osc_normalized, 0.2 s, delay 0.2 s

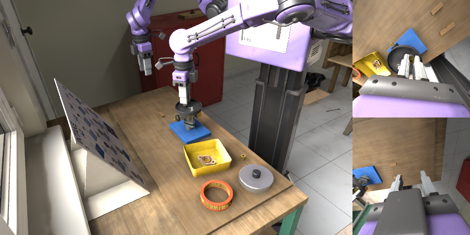R 418 -366 194, 0 0 -100, -27 -96 0, 50. L 436 -115 149, 0 0 -100, -92 -39 0, 14. Base. Camera 1010 465 606, -56 -62 -55, -71 70 -6

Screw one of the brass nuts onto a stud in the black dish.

[0.000, 0.000, 0.000, 0.000, 0.000, 0.000, -0.05, 0.000, 0.000, 0.000, 0.000, 0.001, -0.703, 1.00, 0.000, 0.000, 0.000]
